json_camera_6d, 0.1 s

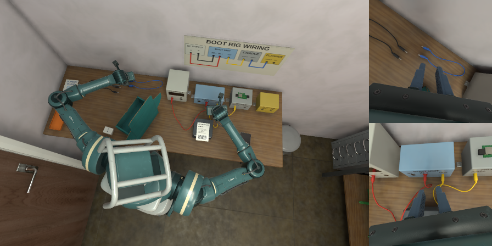R 172 -95 1251, -3 -24 97, 100 -7 2, 25. L -344 -270 1287, -6 -16 98, 97 -23 2, 24. Base. Camera 1322, 0 -32 -95
{"right": {"position": [0.172, -0.095, 1.251], "rotation": [-0.061, -0.967, -0.246, 0.998, -0.068, 0.018], "gripper": 0.025}, "left": {"position": [-0.344, -0.270, 1.287], "rotation": [-0.223, -0.959, -0.174, 0.973, -0.230, 0.022], "gripper": 0.024}, "base": [0.000, 0.000, 0.000]}

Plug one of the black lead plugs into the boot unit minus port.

{"right": {"position": [0.172, -0.095, 1.252], "rotation": [-0.061, -0.967, -0.246, 0.998, -0.068, 0.018], "gripper": 0.025}, "left": {"position": [-0.367, -0.262, 1.311], "rotation": [-0.412, -0.896, -0.167, 0.900, -0.429, 0.080], "gripper": 0.024}, "base": [0.000, 0.000, 0.000]}
